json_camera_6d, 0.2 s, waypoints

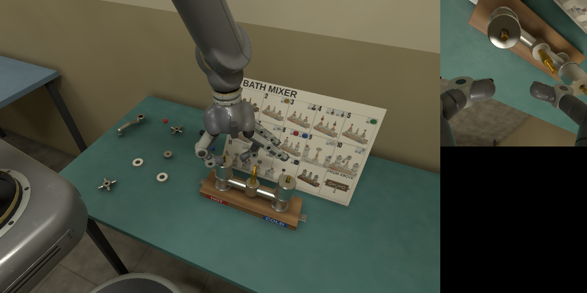R 31 37 636, 9 77 63, 98 -17 7, 40, tips 0 -34 158, 30 125 157, 0 30 160, -30 125 157. Camera 661, 1 -71 -70
{"arm": {"position": [0.031, 0.037, 0.636], "rotation": [-0.160, -0.613, 0.773, 0.983, -0.172, 0.067], "gripper": 0.040, "thumb": [0.000, -0.034, 0.158], "index": [0.030, 0.125, 0.157], "middle": [0.000, 0.030, 0.160], "ring": [-0.030, 0.125, 0.157]}}

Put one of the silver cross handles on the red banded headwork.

{"arm": {"position": [-0.020, 0.029, 0.649], "rotation": [-0.102, -0.630, 0.770, 0.992, -0.124, 0.030], "gripper": 0.039, "thumb": [0.000, -0.032, 0.158], "index": [0.030, 0.125, 0.157], "middle": [0.000, 0.030, 0.160], "ring": [-0.030, 0.124, 0.157]}}
